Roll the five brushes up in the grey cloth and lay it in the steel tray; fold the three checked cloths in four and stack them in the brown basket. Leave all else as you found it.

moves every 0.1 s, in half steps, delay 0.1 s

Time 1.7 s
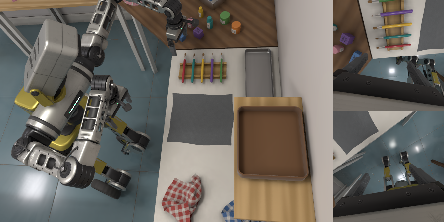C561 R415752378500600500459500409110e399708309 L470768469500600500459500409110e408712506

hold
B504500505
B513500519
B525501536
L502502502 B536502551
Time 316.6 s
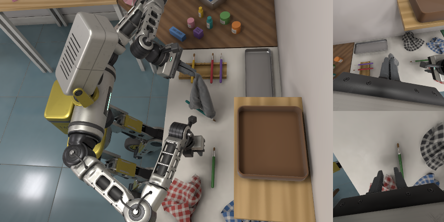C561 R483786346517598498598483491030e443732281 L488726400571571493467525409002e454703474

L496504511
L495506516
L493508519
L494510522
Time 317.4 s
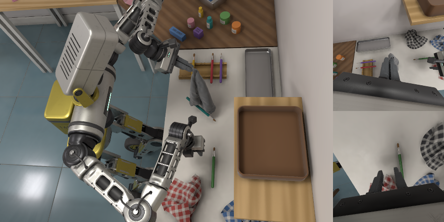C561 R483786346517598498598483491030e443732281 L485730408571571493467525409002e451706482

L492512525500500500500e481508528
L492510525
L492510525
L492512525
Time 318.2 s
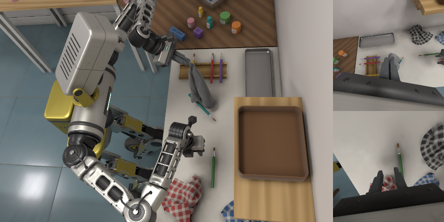C561 R483786346517598498598483491030e443732281 L482736420568573494466524409002e443712494

L494524518500500507500
L496524519499500509500
L496524519501500510500
L494524518501500510500
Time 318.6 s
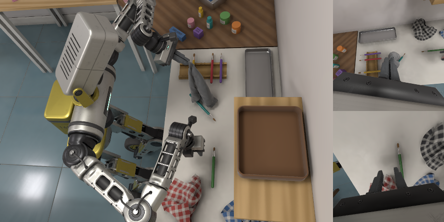C561 R483786346517598498598483491030e443732281 L481740424564576494465522409002e441715497

L494524518499500509500
L494522518500500507500
L496518514500500507500
L497514510501500505500
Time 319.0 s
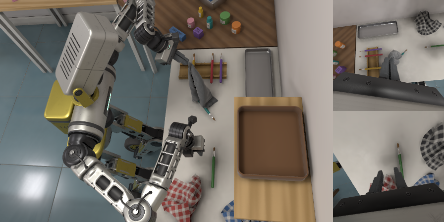C561 R483786346517598498598483491030e443732281 L480745427559580494464520409002e438718500

L498510508500500504500
L499508506
hold
hold
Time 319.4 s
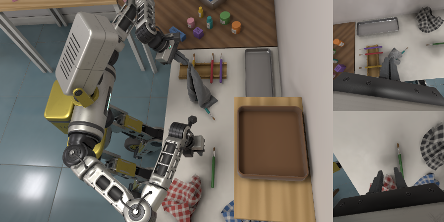C561 R483786346517598498598483491030e443732281 L479748429557582494463519409002e436720501

hold
hold
hold
hold
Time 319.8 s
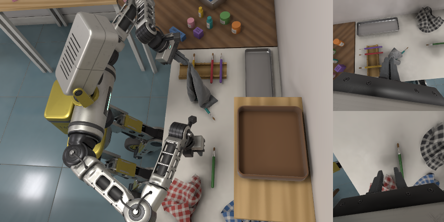C561 R483786346517598498598483491030e443732281 L479748429557582494463519409002e436720501

hold
hold
hold
hold
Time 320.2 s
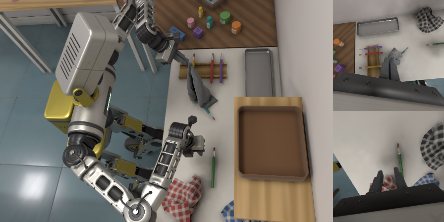C561 R483786346517598498598483491030e443732281 L479748429557582494463519409002e436720501

hold
hold
hold
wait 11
R502502508500498500500
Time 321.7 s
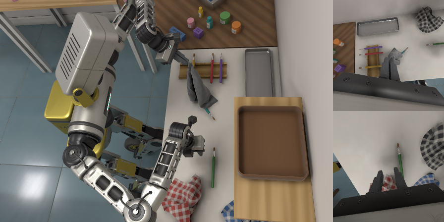C561 R483786346517598498598483491030e443732281 L479748429557582494463519409002e436720501

R505504519500494500500
R510508534500488500500
R514510548501482498500
R518512564501476498500e530500543
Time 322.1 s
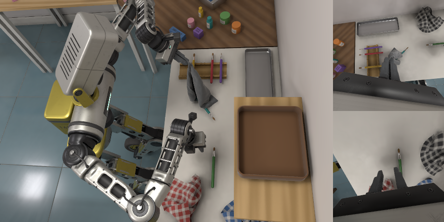C561 R484787351517598499598483497030e445733284 L479748429557582494463519409002e436720501

R520514577503470499500
R523514583503468499500
R524516586501468498500
R526518587501468498500
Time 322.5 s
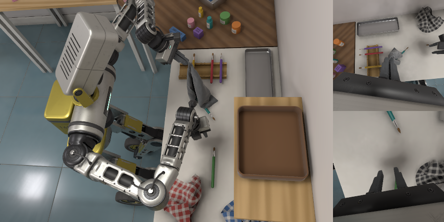C561 R490791370517598505596482522030e455735300 L479748429557582494463519409002e436720501

R524518586503468499500
R523516583503468499500
R521516579501470498500e515508569
R518518568501474498500e510506559
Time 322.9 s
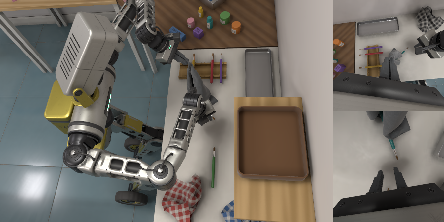C561 R494794387516598509589482541030e458737312 L479748429557582494463519409002e436720501

R516520556501480498500e506510552
R512522539501486498500e502516536
R506524525503492499500e502512524
R504524514e501510514
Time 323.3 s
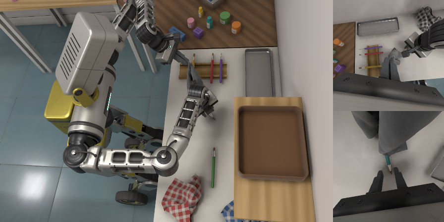C561 R497799398515598512583481553030e460740324 L479748429557582494463519409002e436720501

R502526508
R501526505
R500524504
R500520504
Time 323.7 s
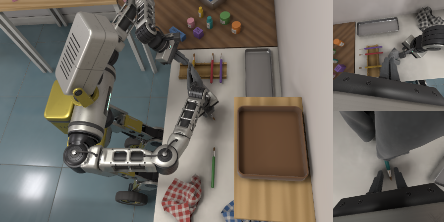C561 R497805399515598513582481553030e460742327 L479748429557582494463519409002e436720501

R501516503
R501512503
R501508503
hold
